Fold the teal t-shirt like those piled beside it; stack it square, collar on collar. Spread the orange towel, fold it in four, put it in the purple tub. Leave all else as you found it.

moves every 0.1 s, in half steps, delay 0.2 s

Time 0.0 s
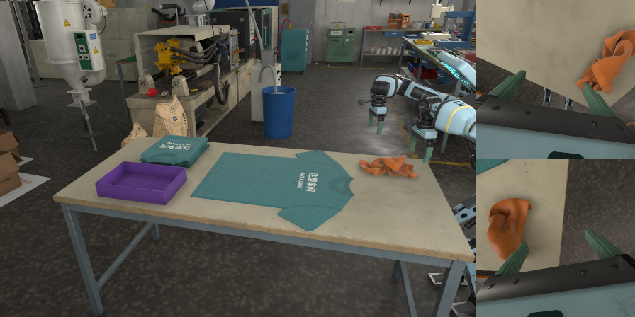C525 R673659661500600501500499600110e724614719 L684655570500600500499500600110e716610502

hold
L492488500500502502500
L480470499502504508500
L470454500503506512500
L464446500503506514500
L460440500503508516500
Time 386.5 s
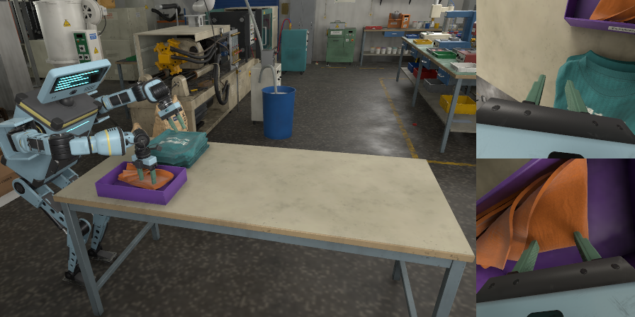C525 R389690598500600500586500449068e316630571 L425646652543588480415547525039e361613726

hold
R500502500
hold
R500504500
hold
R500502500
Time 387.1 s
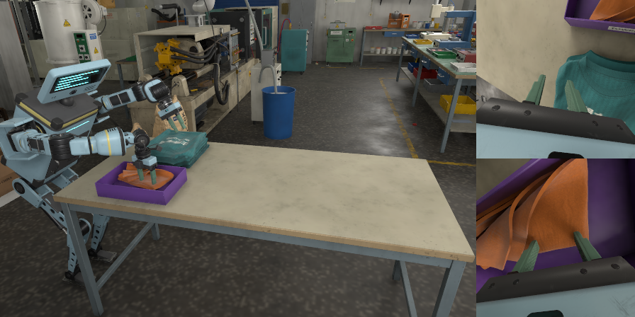C525 R389690598500600500586500449068e317631571 L425646652543588480415547525039e361613726

R500502500
R500504500
R500504500
R500504500
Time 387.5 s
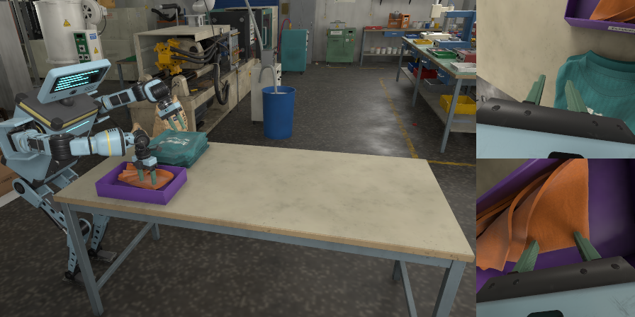C525 R389691598500600500586500449068e317631571 L425646652543588480415547525039e361613726

hold
R500502500
R500502500
R500504500
hold
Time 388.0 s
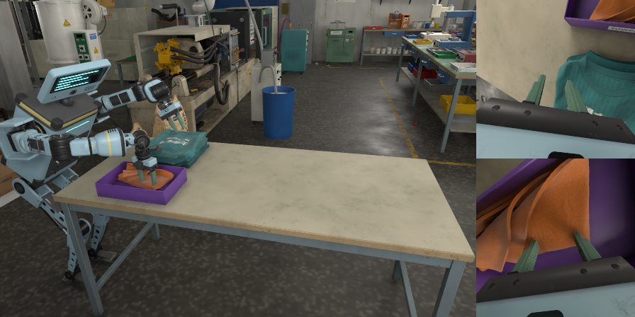C525 R388691598500600500586500449068e317631571 L425646652543588480415547525039e361613726

hold
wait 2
R502500496
R502500492500498500500
R505502488500496498500
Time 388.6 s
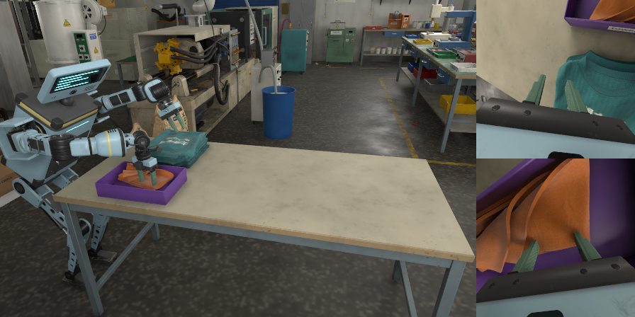C525 R389692598500600500586500449068e317631571 L425646652543588480415547525039e361613726

R505502486500496498500
R505502486498496500500
R505502488498496500500
R505502488500496498500
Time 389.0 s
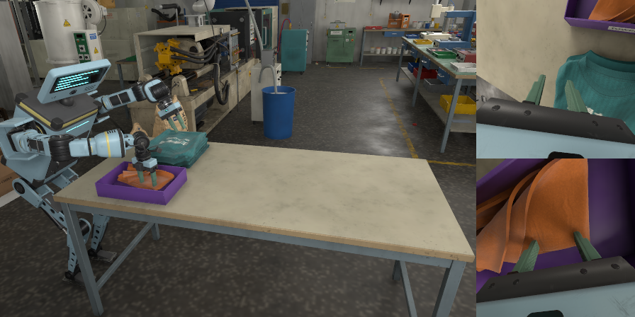C525 R389692596501600500587499451068e316632570 L425646652543588480415547525039e361613726

R503502486500496498500
R503502488
R505502490500496500500
hold
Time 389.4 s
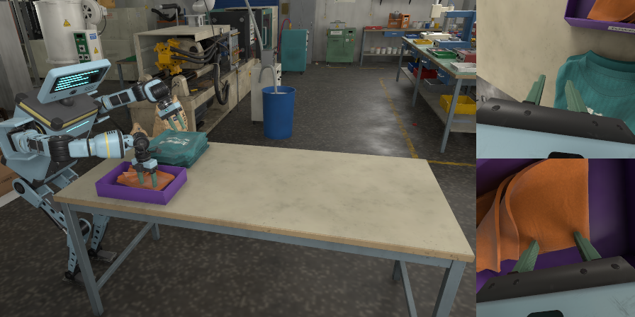C525 R390692593501600500589499454068e316632570 L425646652543588480415547525039e361613726

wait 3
R500502500
hold
R500502496
R502502492498498500500
R503502486498494500500
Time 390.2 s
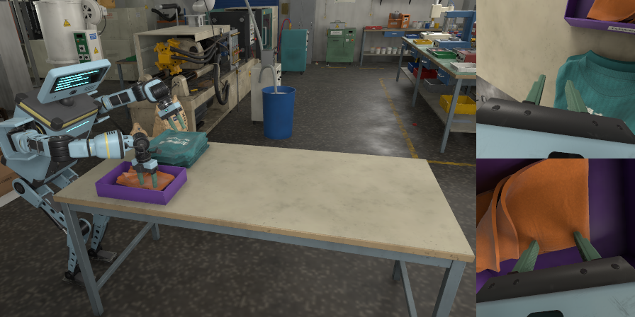C525 R391692592501600500589499455068e316632570 L425646652543588480415547525039e361613726

R503502484500492498500
R505502480500492498500
R505502480500492500500
R505502480500492500500
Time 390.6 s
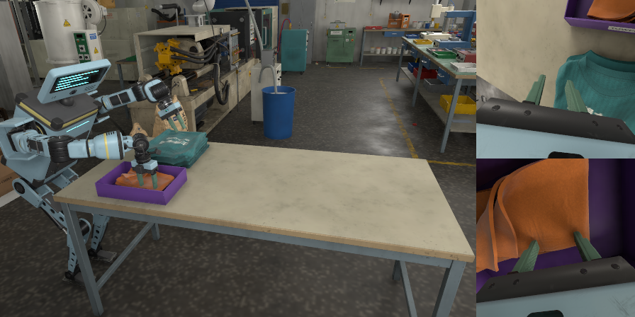C525 R391692589502600500591498460068e316632569 L425646652543588480415547525039e361613726

R503502480498492500500
R503502478498492500500
R505504480500492500500
R505504480500492500500
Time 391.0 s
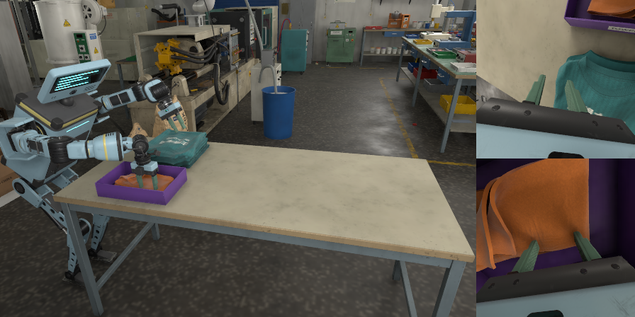C525 R392692584502600499594498466068e316633569 L425646652543588480415547525039e361613726

R505502482498492500500
R505502482498494500500
R503502486500494500500
R503502490
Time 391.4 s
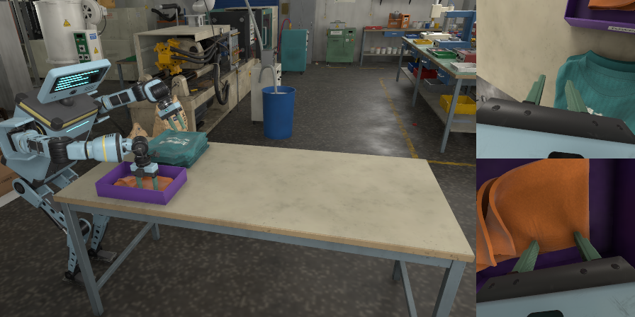C525 R393692581502600499596498471068e316633569 L425646652543588480415547525039e361613726

hold
hold
hold
R500486500500498500500
R500470500
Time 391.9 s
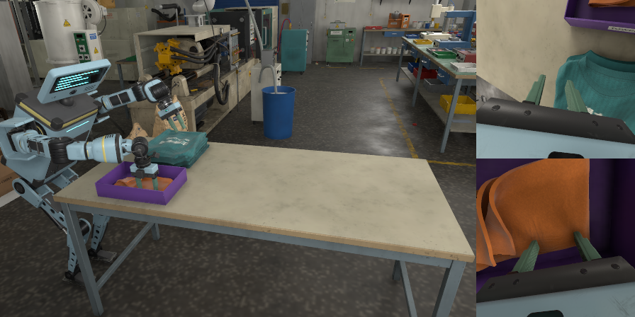C525 R393692580502600499596498472068e316634569 L425646652543588480415547525039e361613726

R500460500500500502500e500476506
R498456502e504472508
R496452504500502500500e496472500
R492452506500504500500
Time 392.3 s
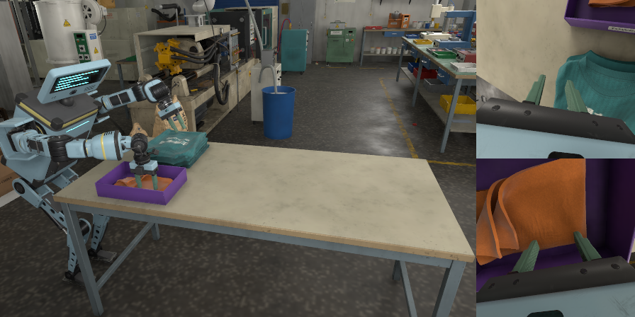C525 R393685579501600499596499473068e316629570 L425646652543588480415547525039e361613726

R486452509500506500500
R481454513500506500500
R477456513500506500500
R473460515502506500500
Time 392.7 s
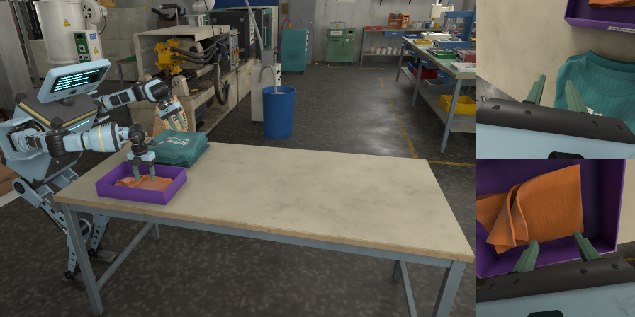C525 R391675581501600499595499469068e314624568 L425646652543588480415547525039e361613726

R473466515
R477472513500504502500
R486482507
R496494504
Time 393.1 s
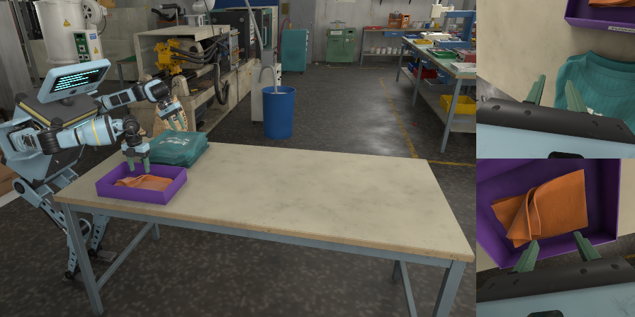C525 R385667584501600500594499466068e310620565 L425646652543588480415547525039e361613726

hold
hold
R500506502500490500494
R502510504500480500485
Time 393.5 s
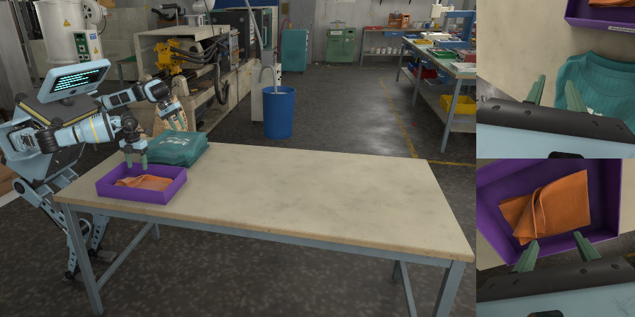C525 R384665585500600500594499465068e310620564 L425646652543588480415547525039e361613726

R502514504500476500500e498500500
R502516504500474500476
R502514504500472500500
R502516506500470500466
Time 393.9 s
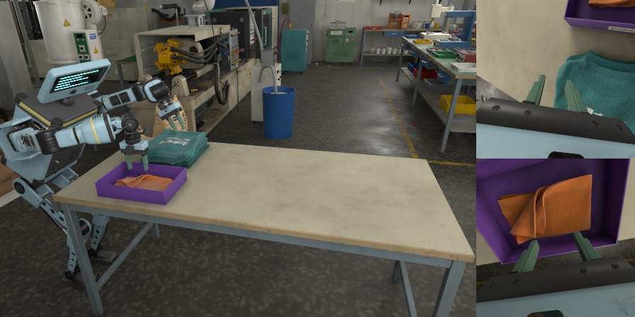C525 R384668586500600500598499479068e310620565 L425646652543588480415547525039e361613726

R502518508500468500500
R502518506500468500477
R502516506500466500500
R502516506500466500491
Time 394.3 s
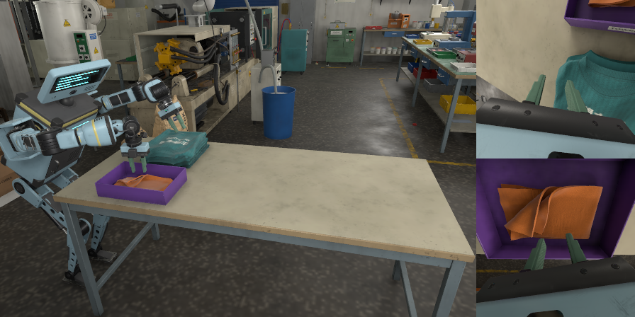C525 R385671587500600500600500502027e311623565 L425646652543588480415547525039e361613726

R502516506500468500500
R502518506500470500494
R502516506500472500500e500500500
R502514504500472500493e500500502
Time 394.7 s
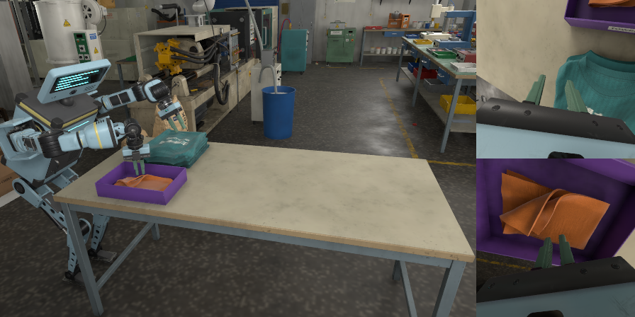C525 R385675588500600500596500527008e312625565 L425646652543588480415547525039e361613726

R502512504500474500500
R502512504500480500500
R502508502500488500500
hold
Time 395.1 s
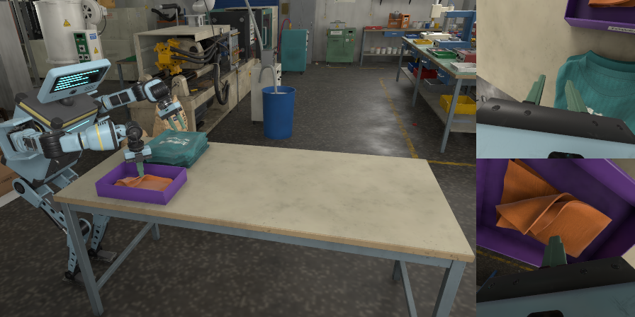C525 R385678589500600500589500546000e312626565 L425646652543588480415547525039e361613726

hold
hold
R500506500
R500514500
R500518500
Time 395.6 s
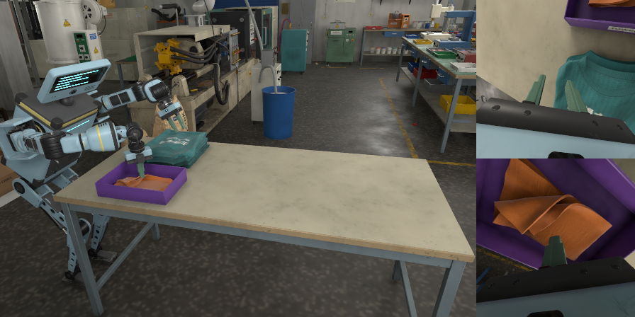C525 R386679590500600500587500549000e312627565 L425646652543588480415547525039e361613726

R500518500
R500520500
R500520502500502498500
R500518502
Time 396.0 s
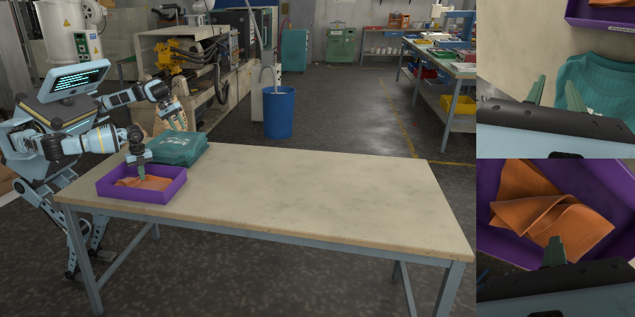C525 R386682590500600500587500549000e312629565 L425646652543588480415547525039e361613726

R498518502
R496518506
R493516510
R491510514
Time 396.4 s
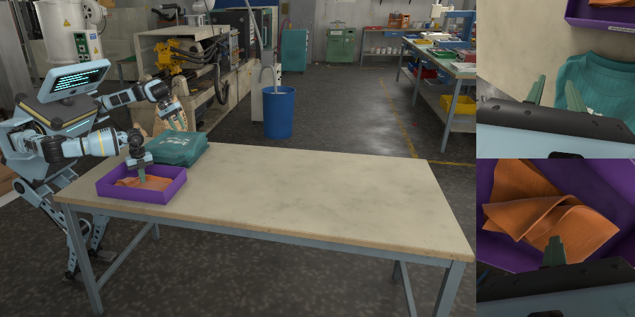C525 R385687590500600500588500548000e312631564 L425646652543588480415547525039e361613726

R489504517
R489500519
R489500519
R487498521
